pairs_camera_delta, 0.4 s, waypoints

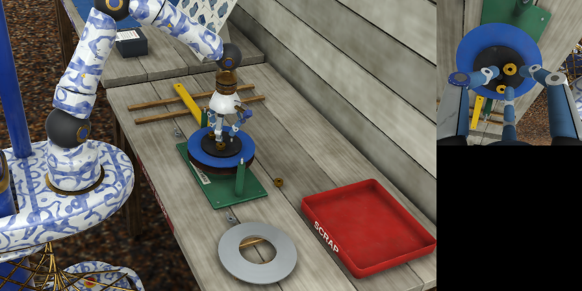R 14 -37 1518, -5 79 61, -97 10 -21, 38, tips 0 -27 146, 23 13 147, -23 13 147. Base. Camera 1063, 6 -79 -61

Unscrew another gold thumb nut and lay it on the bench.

position x=-6 y=+31 z=+25 rotation rx=-0.6 ry=+4.5 rz=+4.0 grip=-1 thumb thumb_x=+0 thumb_y=+0 thumb_z=+0 index index_x=+0 index_y=-1 index_z=+0 middle middle_x=+0 middle_y=+0 middle_z=+0 | base forward=+0 left=+0 turn_left=+0.0
